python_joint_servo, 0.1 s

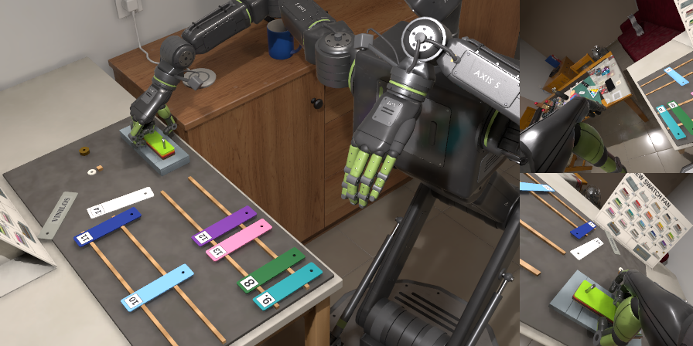R joints 86 119 -96 109 89 -43 1, 291 -579 885, 1 1 -100, 98 -19 0, 30, tips 16 16 107, 16 79 107, 6 43 74, -10 40 66, -22 39 60. L joints 130 36 -79 115 98 -101 81, 365 92 1192, 0 0 -100, -100 0 0, 96, tips 15 12 123, 21 -106 124, 4 -106 125, -13 -107 122, -28 -104 102. Torso joints 365. Base. Camera 1088 570 1945, -53 -54 -65, -67 74 -6
right.servo_j([1.499, 2.078, -1.677, 1.906, 1.548, -0.751, 0.023])
right.gripper.move(0.030)
right.move_thumb(0.016, 0.016, 0.107)
right.move_index(0.016, 0.079, 0.107)
right.move_middle(0.006, 0.043, 0.074)
right.move_ring(-0.010, 0.040, 0.066)
right.move_little(-0.022, 0.039, 0.060)
left.servo_j([2.277, 0.625, -1.373, 2.012, 1.718, -1.761, 1.407])
left.gripper.move(0.096)
left.move_thumb(0.015, 0.012, 0.123)
left.move_index(0.021, -0.106, 0.124)
left.move_middle(0.004, -0.106, 0.125)
left.move_ring(-0.013, -0.107, 0.122)
left.move_little(-0.028, -0.104, 0.102)
torso.move(0.365)
base.move(0.000, 0.000, 0.000)

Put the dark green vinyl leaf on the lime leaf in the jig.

right.servo_j([1.496, 2.078, -1.664, 1.911, 1.542, -0.761, 0.020])
right.move_middle(0.006, 0.044, 0.074)
right.move_little(-0.021, 0.039, 0.060)
